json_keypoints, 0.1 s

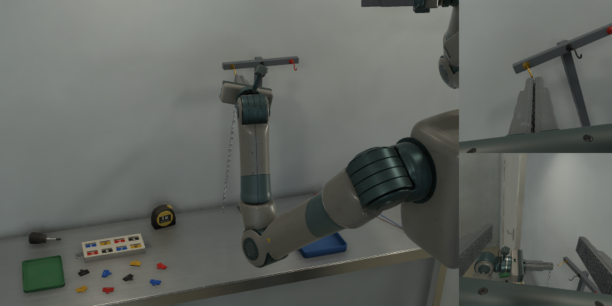R 474 16 767, 51 86 -7, 86 -52 -4, 128. L 705 231 500, 94 -34 -9, -35 -92 -20, 1. Camera -842 1038 1160, 80 -40 -45, -44 -90 2
{"right": {"points": [412.5, -86.7, 775.7, 410.6, 54.2, 769.9, 537.3, -22.1, 764.3]}, "left": {"points": [592.8, 271.7, 510.5, 701.5, 221.4, 498.1, 708.9, 240.8, 502.3]}}

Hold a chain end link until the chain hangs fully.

{"right": {"points": [412.3, -86.4, 775.7, 410.4, 54.4, 769.9, 537.1, -21.9, 764.4]}, "left": {"points": [592.4, 271.3, 510.4, 701.4, 221.5, 498.1, 708.4, 239.8, 502.2]}}
